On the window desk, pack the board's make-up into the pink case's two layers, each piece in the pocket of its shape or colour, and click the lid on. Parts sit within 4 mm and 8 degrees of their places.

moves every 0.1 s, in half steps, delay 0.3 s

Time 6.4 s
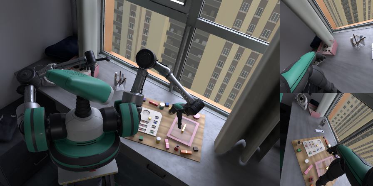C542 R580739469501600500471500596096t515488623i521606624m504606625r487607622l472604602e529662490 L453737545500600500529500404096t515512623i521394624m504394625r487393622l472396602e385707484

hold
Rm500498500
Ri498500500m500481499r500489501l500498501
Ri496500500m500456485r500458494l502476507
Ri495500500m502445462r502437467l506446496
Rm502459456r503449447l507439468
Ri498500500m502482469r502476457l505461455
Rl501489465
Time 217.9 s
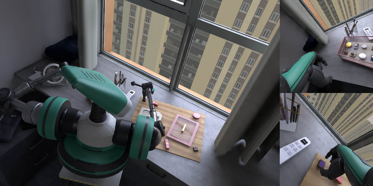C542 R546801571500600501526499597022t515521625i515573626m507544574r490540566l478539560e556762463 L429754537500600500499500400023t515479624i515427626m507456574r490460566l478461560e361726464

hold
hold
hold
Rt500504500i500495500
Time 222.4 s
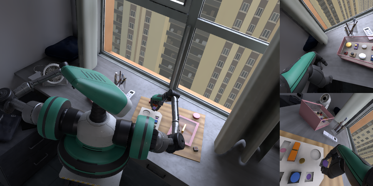C542 R563795538500600501420499560011t515527624i515564626m507544566r490541559l478540553e582761444 L429754537500600500499500400023t515479624i515427626m507456574r490460566l478461560e361726464

R514512469498468500500
R512516477498476500500
R507520485500486500500
R503514492500494500500
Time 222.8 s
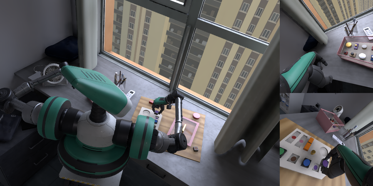C542 R567797531500600500407500537011t515527624i515564626m507544566r490541559l478540553e584759443 L429754537500600500499500400023t515479624i515427626m507456574r490460566l478461560e361726464

hold
hold
hold
R500504502
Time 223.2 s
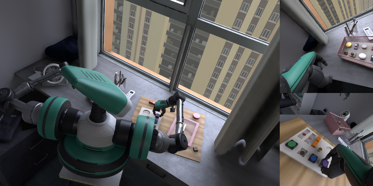C542 R568800528500600500404500528011t515527624i515564626m507544566r490541559l478540553e584759443 L429754537500600500499500400023t515479624i515427626m507456574r490460566l478461560e361726464

R498508502
R498512502
R498512500
R500512500
R500508500
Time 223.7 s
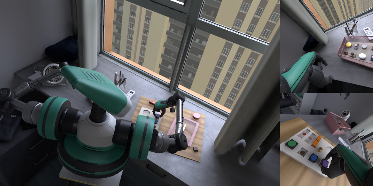C542 R568801528500600500404500529011t515527624i515564626m507544566r490541559l478540553e583760443 L429754537500600500499500400023t515479624i515427626m507456574r490460566l478461560e361726464

R500504500
hold
hold
Rt500504499i500496499
